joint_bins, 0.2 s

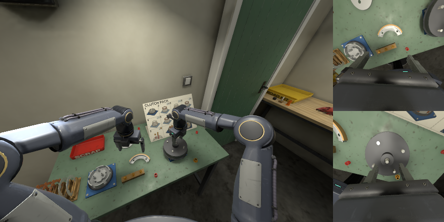R joints -7 49 27 77 -40 73 -4, 526 -34 133, 0 1 -100, 75 -66 0, 60. L joints -11 10 0 106 -21 69 20, 394 209 205, 0 0 -100, 0 -100 0, 110. Torso joints 525. Base. Camera 60 7 704, 80 5 -59, 6 -100 0

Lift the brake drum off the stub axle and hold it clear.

126 139 123 127 124 119 131 138 128 128 128 128 128 128 128 255 128 128 128 128
